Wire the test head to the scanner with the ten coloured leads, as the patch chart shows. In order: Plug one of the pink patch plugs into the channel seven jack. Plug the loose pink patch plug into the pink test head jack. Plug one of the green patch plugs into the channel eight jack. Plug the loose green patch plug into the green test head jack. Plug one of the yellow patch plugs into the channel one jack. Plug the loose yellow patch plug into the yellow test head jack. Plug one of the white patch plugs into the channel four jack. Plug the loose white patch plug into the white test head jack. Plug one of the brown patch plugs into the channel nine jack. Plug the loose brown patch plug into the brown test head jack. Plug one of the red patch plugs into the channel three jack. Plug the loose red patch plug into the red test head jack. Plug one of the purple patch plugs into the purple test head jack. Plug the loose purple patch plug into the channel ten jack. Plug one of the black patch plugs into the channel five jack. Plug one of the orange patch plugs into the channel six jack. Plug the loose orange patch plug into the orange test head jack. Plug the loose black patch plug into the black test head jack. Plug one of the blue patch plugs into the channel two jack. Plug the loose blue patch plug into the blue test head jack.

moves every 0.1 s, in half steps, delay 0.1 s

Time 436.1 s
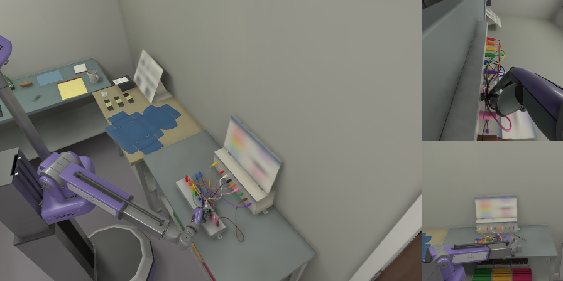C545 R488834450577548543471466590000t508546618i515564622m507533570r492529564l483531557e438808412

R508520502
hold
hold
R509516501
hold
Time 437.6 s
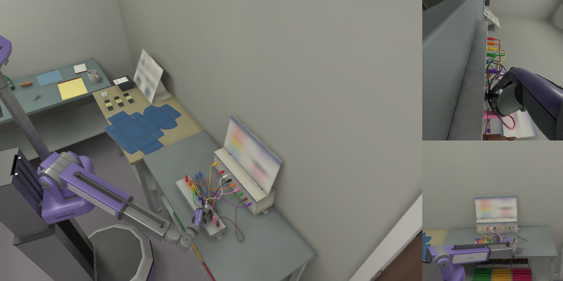C545 R488836450576547544471464589000t506547617i516564623m507533570r492529564l483531557e439810411

R512514503
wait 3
R511514502
R511516502
R509516501
R509516501
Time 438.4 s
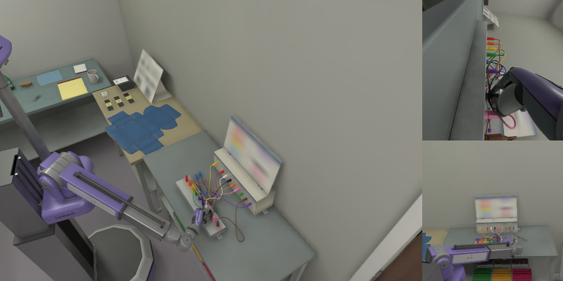C545 R488836449576547544471463588000t505547617i516564623m507533570r492529564l483531557e439811411

R511518502
hold
R511516502
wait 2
R511512502491500499500
R508508502488500497500
R507504504482500494500
R506500506480502495500
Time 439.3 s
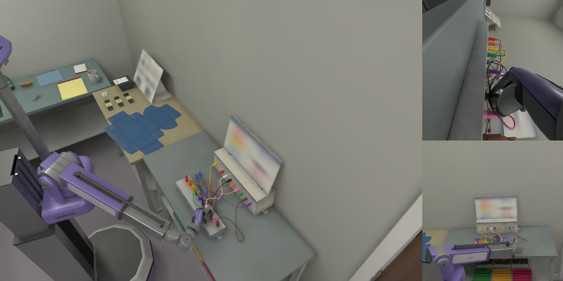C545 R488836449577548543471466589000t506547617i515565623m507533570r492529564l483531557e439810412

R503494506478502494500
R503492506476500493500
R501490505479500492500
R501488505482500494500
R501488505486500496500
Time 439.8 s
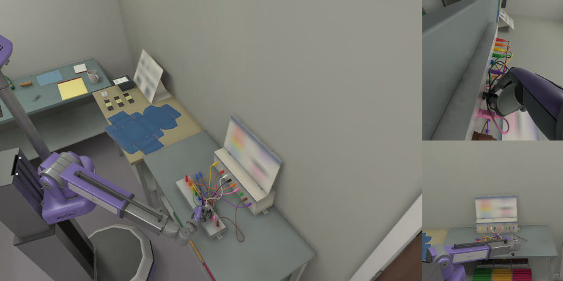C545 R488835450579550534470484594000t510545619i516564623m507533570r492529564l483531557e437802415

R500488504490500497500
R500488504495500497500
hold
hold
hold
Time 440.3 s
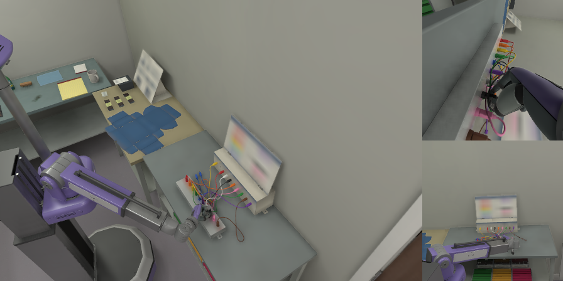C545 R488834450580552531469491595000t512544620i517563622m507533570r492529564l483531557e436799417

R498494503t508531480i507458479m500500501r499500500l500500502
R499498502t505514492i503474491m500500503r500500504l500501504
R497500501t504493500i500496499m500502508r499501511l500501510
R498502499t503486502i498504501m500502510r500501508
Rt503486502i496506500m500503509
Rt502487502m499502508r500501503
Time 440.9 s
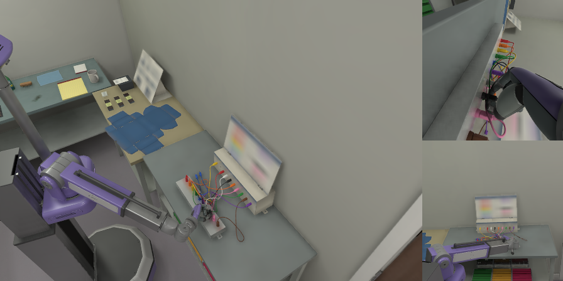C545 R488835450580551531469491595000t514534621i517564623m507534579r492530574l482532565e436800417

Rt502491501i498503500m499502506r500501503l500501502
Rt501493501i499500500l500501502
Rt501494501m500500502r499501502l500500504
hold
R495496497t500495501l500500502
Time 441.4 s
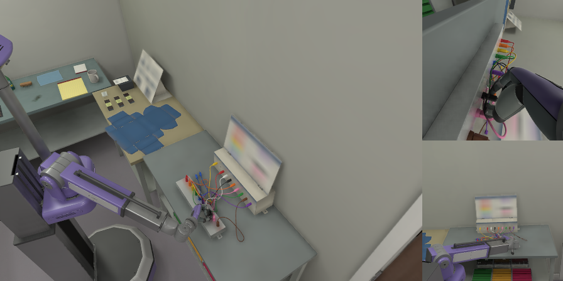C545 R488835450580551531469491595009t516528622i515567623m506537586r492531577l482533568e436800417

R485492494l500500501
R471480490501504498500t500496501
R455466490504508498500t500498501
R448448502508518493500
R455434525519532488500t500499500
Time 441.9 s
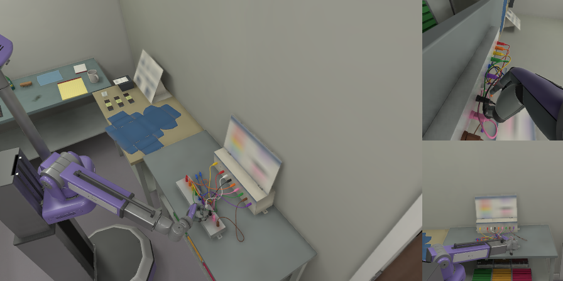C545 R481830449582550528473490596011t515526623i515567623m506536587r491532578l482532570e429797417

R474428552527544486500t500501500
R496432571533550487500t500503499
R517444579537552492500t500504499
R532458584542550499500
R538472587543548506500
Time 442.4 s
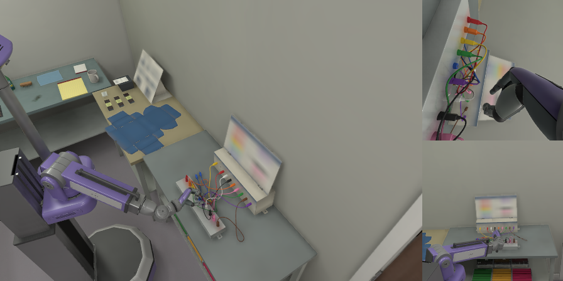C545 R479813462592538504510467594009t516527622i515567623m506536587r491532578l482532570e410792436

R532480588543544513500
R520486588545542522500
R512488588547540527500
R505494586547538534500
R501498582547532539500
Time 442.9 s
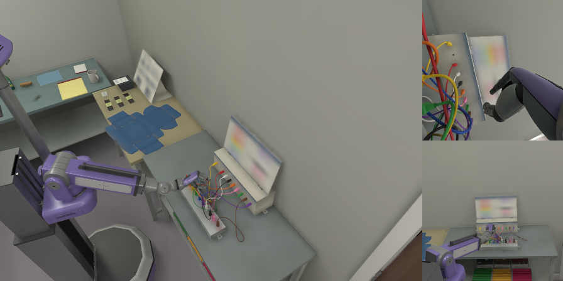C545 R485810483582556488549441564008t516528622i515567623m506536587r491532578l482532570e408789465

R498502580547528543500
R494506575545524549500
R487514571546520552500
R476522565544516556500
R471532555541512556500
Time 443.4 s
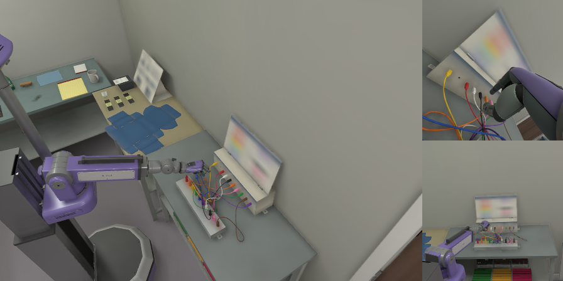C545 R483813501554584499580448529008t516528622i515567623m506536587r491532578l482532570e411778484

R467542545540510558500
R471552541539508560500
R485562542537504561500
R499568538532502553500
R504568533524500542500
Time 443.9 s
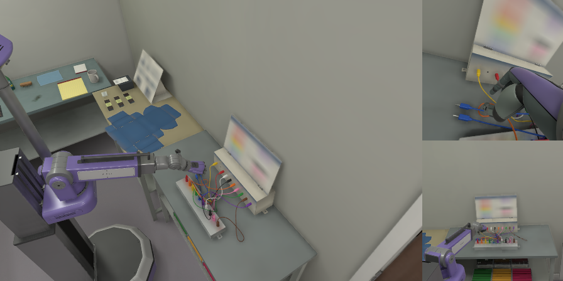C545 R475826516504595531599493509008t516528622i515567623m506536587r491532578l482532570e420776488

R503560523516500528500
R502544513
R499528506
R499510502
hold
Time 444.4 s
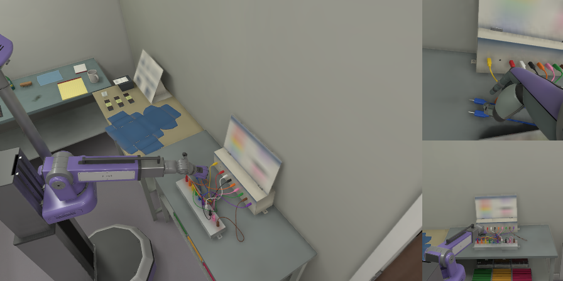C545 R475838521489591540599508509008t516528622i515567623m506536587r491532578l482532570e430785489

hold
hold
hold
R499498497
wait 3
R498502503498498499500
R498508511494496499500
R499518518490494497500
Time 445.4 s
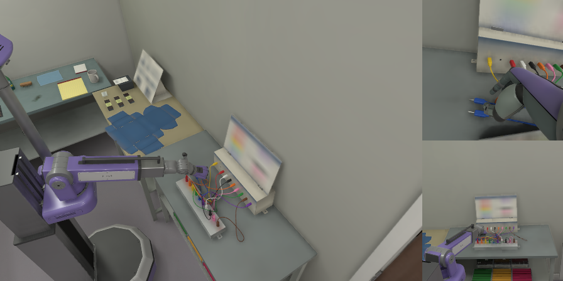C545 R475839521489591539599508510008t516528622i515567623m506536587r491532578l482532570e429786490

R497526521486492496500
R497524517490494497500
R498516508
R499508502498500499500
hold
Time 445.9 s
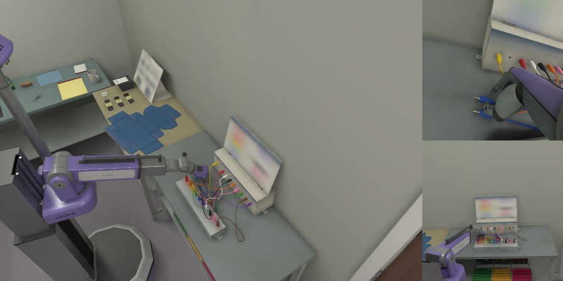C545 R475844525489594532599507514008t516528622i515567623m506536587r491532578l482532570e430789495

hold
R499498497
hold
R499500497
R498502499
R498504499
R498506499t499500500
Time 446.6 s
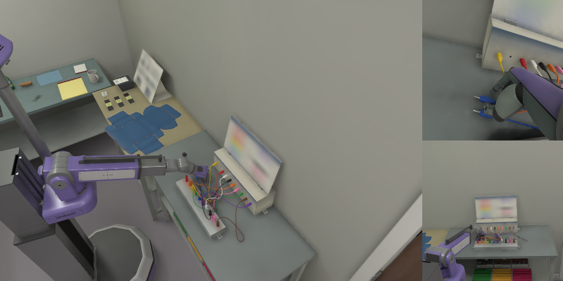C545 R475845525489594531599507514007t516529622i515567623m506536587r491532578l482532570e430790495

R499506497
hold
hold
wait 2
Rt500503500i500496499
R498502499t500504500i501495499
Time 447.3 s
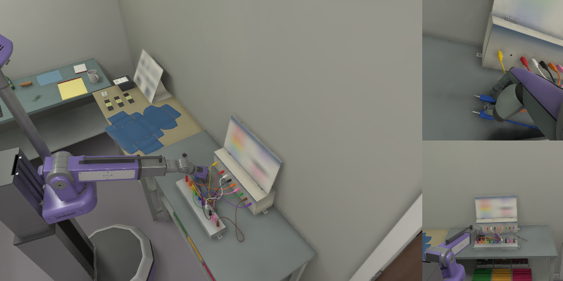C545 R475846525489594531599507514007t515529622i515567623m506536587r491532578l482532570e430791495

Rt500504500i500497499
R500502500t500504500i500502500
Rt500504500
Rt500504500i499503501
Rt500504500i499508501
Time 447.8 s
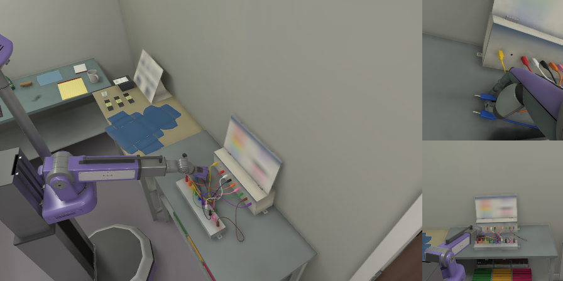C545 R475847525489594531599507514001t515534622i516563622m506536587r491532578l482532570e430791495

Rt500504500
Rt500504500
Rt500504500
Rt500504500
Rt500504500
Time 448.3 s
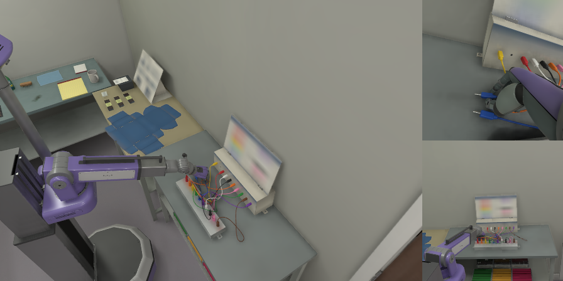C545 R475847525489594531599507514000t515539622i515568623m506536587r491532578l482532570e430791495

Rt500503499
Rt501510496i501492499m500499498r500499498l501500499
Rt502520490i503481496m500498496r501499496l501499497
Rt503525486i504473492m500498496l502499496
Rm500498496r500499496l502499496
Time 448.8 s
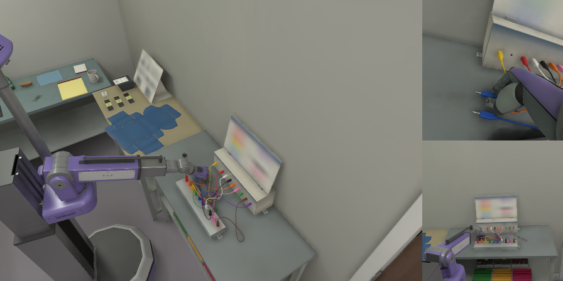C545 R475847525489595531599507514000t516543621i516565622m506537586r491531576l482531568e430791495

R496496502m501498496r500499496l502500496
R495488509t502522488m501498496r500499496l501499496
R492474521t501518490i504480494m500498496r500499496l501499496
R488458537t499511495i502488497m500498496r500499496l500499496
R488442541504512505500t498508497i501492499m500498496r500499496
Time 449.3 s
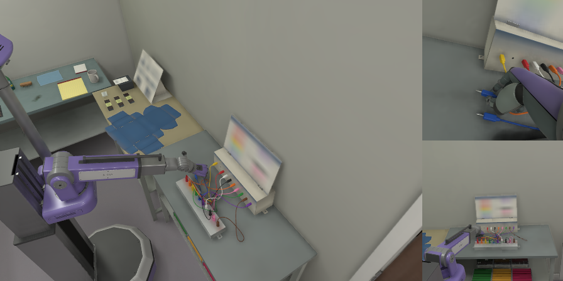C545 R474844528489595531599507514000t517544620i516565622m506536582r492529571l484530561e429789497

R492428537511534513500i500492498m500499496r500499496l500500498
R501430519516554521500t499509496i501489498m500499496r500499496l500501498
R512440495517566522500t500513494i502487497m501499496r500500496
R520454477516572521500t501516492i503484496m501499496
R528468468513574517500t501518491i503481495m500499496r500500497
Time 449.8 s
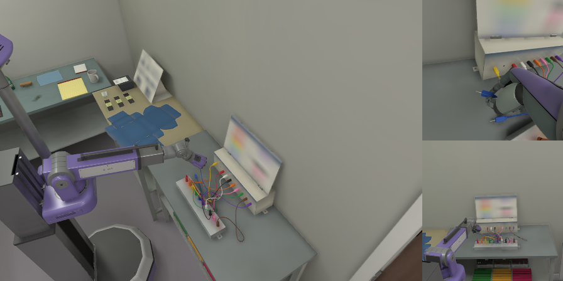C545 R474828534492589544595520477000t516543621i515565623m507535579r492528566l483531557e427776505

R531480463510574515500t501520490i503479494m500499496r500500497
R532488461509576512500t502522488i504476492m500499496
R535494460508578507500m500499496r500501498l501500500
R539500460505576503500t502523488m500499496
R543512470503566502500i501476492m500499497
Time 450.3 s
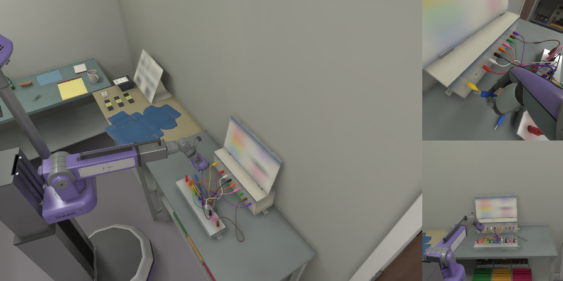C545 R483824525515585551560533427000t516544620i519565623m507534574r492529564l483531557e432771508

R545528482502548501500m500499497
R537536496500528500500
R526530503t504515493i500483495
R514518504t504508497i499491498r499500498
R504506500
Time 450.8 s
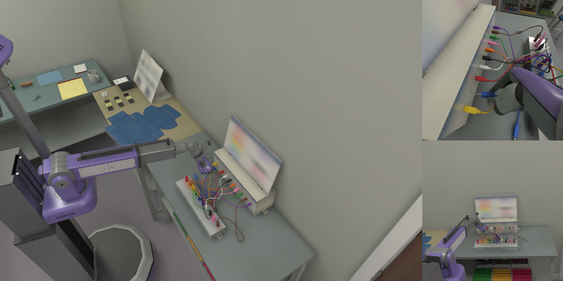C545 R493830522529584545535534413000t515544621i516565623m506533571r492529564l483531556e442776513

hold
Rl500500501
hold
hold
R500500500501494498500
R502500501503488495500
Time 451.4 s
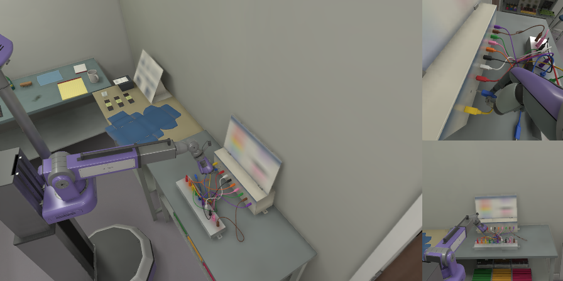C545 R493831522529585545535534413000t517543621i515566623m507533570r492529564l483531556e442777514

R503500502504484493500
R503498502503486495500
R503498502502490497500t500509496
R506498501
R508498502
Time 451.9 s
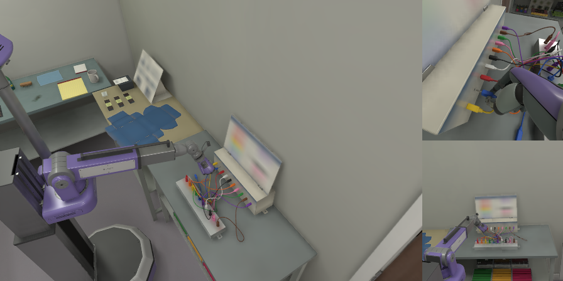C545 R494831523527583550545535418000t517543621i515566623m507533570r492529564l483531556e441778511

R510498503
R509498505
R507498504
R507498504t501510496i502488497
R498498499t502513494i503484496
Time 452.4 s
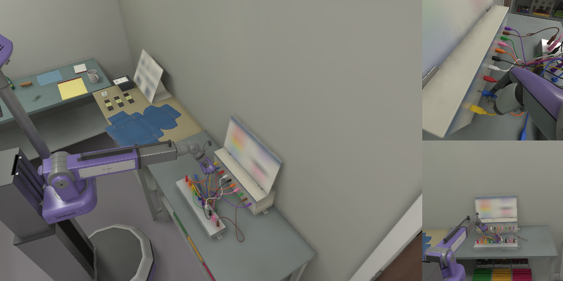C545 R496831524527582550546535418000t516544621i515566623m507533570r492529564l483531556e444778512

Rt503514493i503482495
hold
Rt501515494i502483496
hold
hold
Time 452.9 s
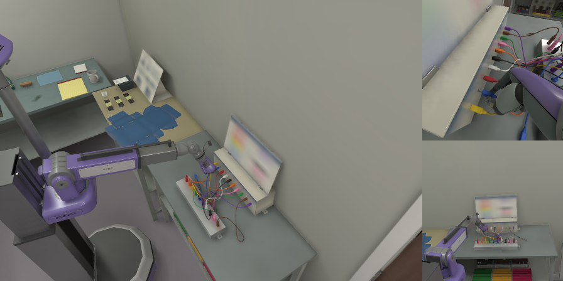C545 R496831525527582550546534418000t516544621i515565622m507533570r492529564l483531556e443778512

R502498501500504500500t501516492i503481495
R505498503499506502500t503524486i505471490r500500499
R506498506498510503500t505532479i507463484
R509498508498512503500t507533478i508460482
R510498510498514503500t507533478i508460481
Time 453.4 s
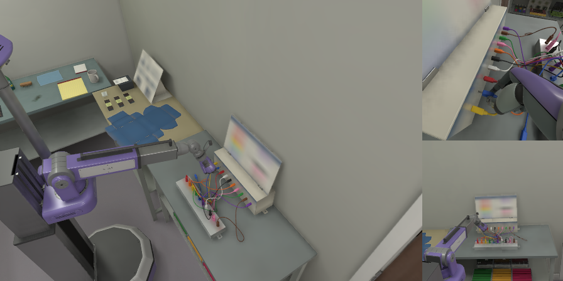C545 R496831525528583548542534416000t515545620i515566623m506533570r492529564l483531556e444778514

R512500511498514503500
R510500510497514505500
R511498509498514503500
R513498510498512503500
R515500511498510503500
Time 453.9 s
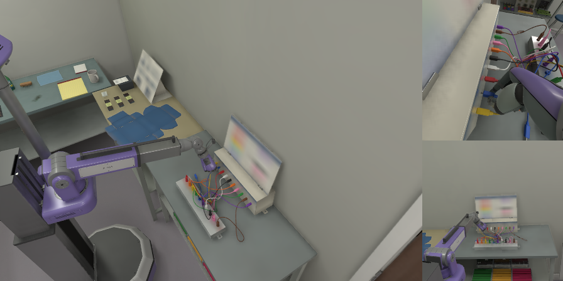C545 R498831526530585542530534411000t512546620i515566623m506533571r492529564l483531556e448777519

R514500512499508502500
R514500512499506502500t510533477i508460482
R514500512
R514500512
R512500511501500498500
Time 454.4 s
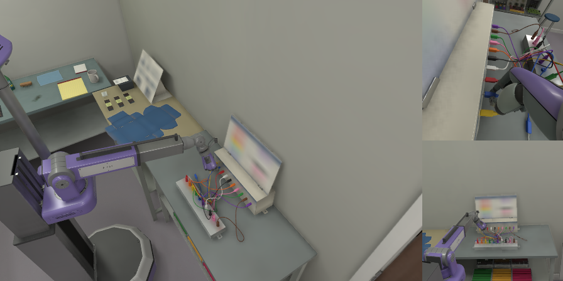C545 R499831527531587539522533408000t509548619i515566623m506533571r492529564l483531556e452777523

R512500511
hold
hold
R512500511500500500500
R511500513500504500500
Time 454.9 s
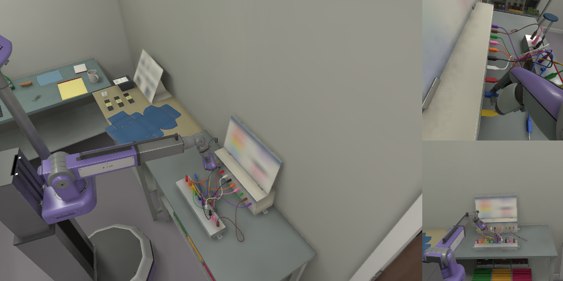C545 R499831527531587538521533408000t508548618i515567623m506533571r492529564l483531556e452777523

R513498514500506500500
R511500513500504500500
R509500512502502501500
hold
R510502510500500500500
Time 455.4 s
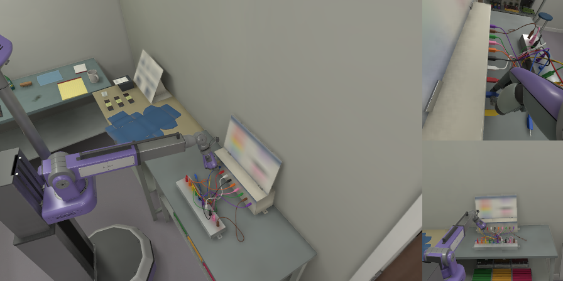C545 R500831528532588536516532407000t509549618i515567623m506533571r492529564l483531556e454776525

hold
hold
hold
R503502506504490498500t507517491i504478494
R501502503506482494500t500501500i500501500r500500499l499500500
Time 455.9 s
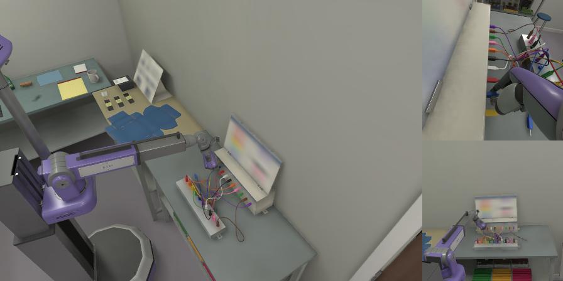C545 R500831528532588535516532406000t508549618i515567623m506533571r492529564l483531556e454776526

R497502501505478491500t500499500r499500500l499500500
R497502498504478493500r500500501l501500500
R497500498503486495500t499500500i500499500r500500501l501500500
Rt499500500i500499500r501500500
Rt499497500i500502500r500500499
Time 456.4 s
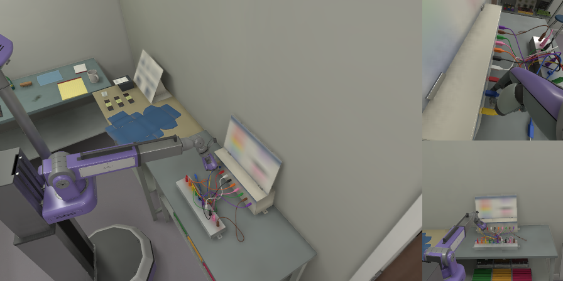C545 R500831528530585543531533411000t510546619i515571623m506533571r492529565l482531556e450777521

Rt499498499
hold
Rt500499500m500500501r500500501l500500501
R496494495t503492502m500500503r500501505l500500506
R492484493t504487503i500499500m500500508l501499507
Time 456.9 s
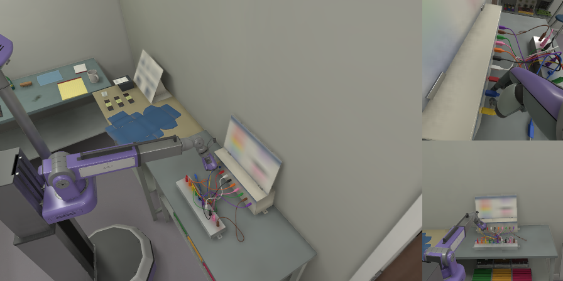C545 R500831528530585543531534411000t509543619i515573623m506533571r492529565l482531557e450777521

R485472489501492503500t504488503m500502512l500501507
R474464485500482507500t503492502i500498500r499502508
R466468478500464512500i500497500m500502506l500501503
R465480477501446514500t501498500i500496500m500501503r500500504l500501502
R466492478503432515500m500501503r500500502l500501506
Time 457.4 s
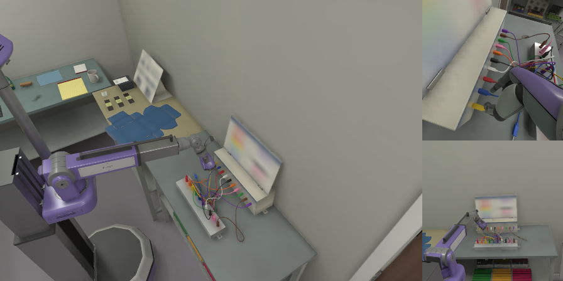C545 R495826526521586546541535416008t514530622i515572623m506535583r491531575l482531564e446771515

R467500481505424515500m500501503r500500502
R470504485506420510500t501499500i500498500
R473506487507418504500i500498500r500501501
R473508487509420496500i500497500m500501501
R473508487510422490500
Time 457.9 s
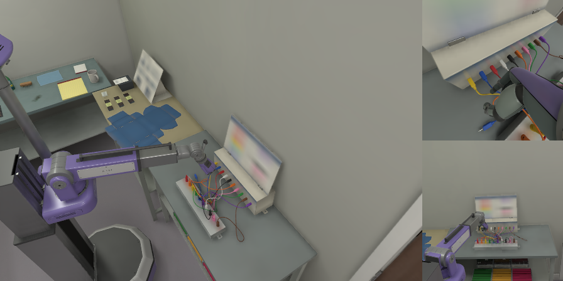C545 R485826522477584548582543464008t515529622i515568623m507536586r491531578l482532570e447770499

R470508487512422484500
R468510488512422479500
R465512489514426476500
R463516488515430470500
R464524491513440470500
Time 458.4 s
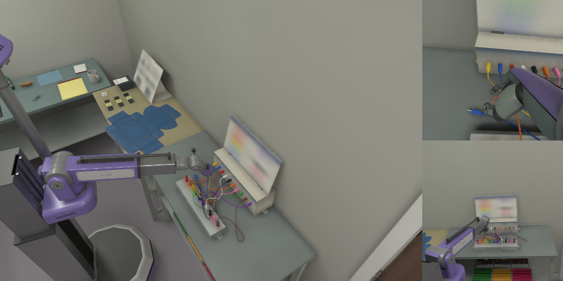C545 R477829519463585536592529527008t515528622i515567623m507537587r492532579l482532570e446775486

R465536493511454474500
R473538498507470483500
R483532502
R492522502
hold
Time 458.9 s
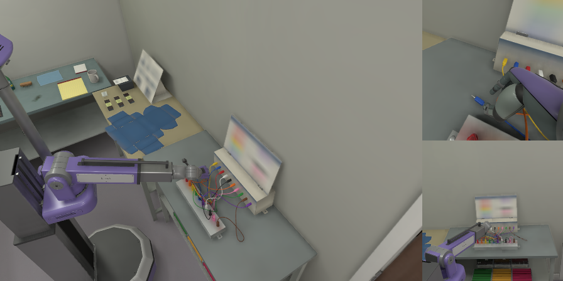C545 R470837518467589532583512554008t515528622i515567623m507537587r492532579l482532570e442785480

hold
hold
R496500502
R494506506
R491514511
R489520515498500499500
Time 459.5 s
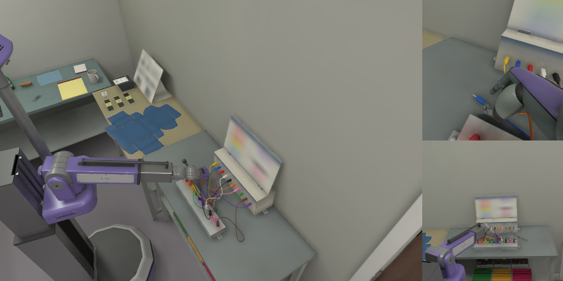C545 R470839519467589532583512554008t515528622i515567623m507537587r492532579l482532570e441787481

R489524515
R491526511
R494520506
R496512502
R498506499498502499500
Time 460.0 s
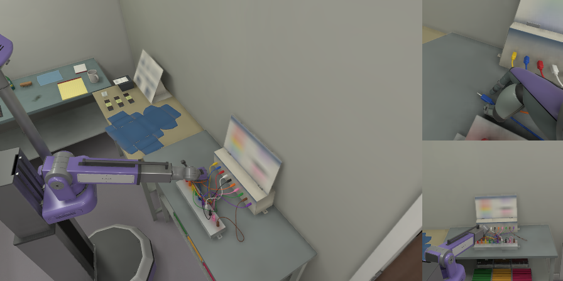C545 R468845522467589531583512554008t515528622i515567623m507537587r492532579l482532570e439791484

hold
R498498499500500500500
R498498499
hold
R499500497t500503500i500496499
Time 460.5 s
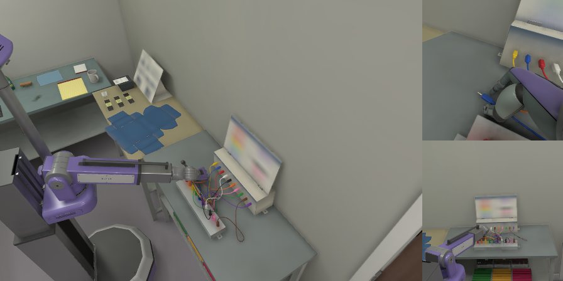C545 R468846522467589531584512554008t515528622i515567623m507537587r492532579l482532570e439792484

R498502499t500505500i501495499
R498504499i501497500
R498506499t500504500i500502500
Rt500504500i500502500
Rt500504500i500499500
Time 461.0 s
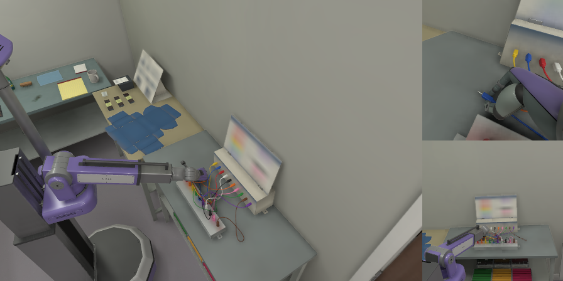C545 R468847522467589531584512554001t515534622i516562622m507537587r492532579l482532570e439793484

Rt500504500i499500500
Rt500504500i499502500
Rt500502499i499503500
Rt501511495i501493498m500499498r500499497l500500499
Rt502520491i503482495m500498496r500499496l501499497
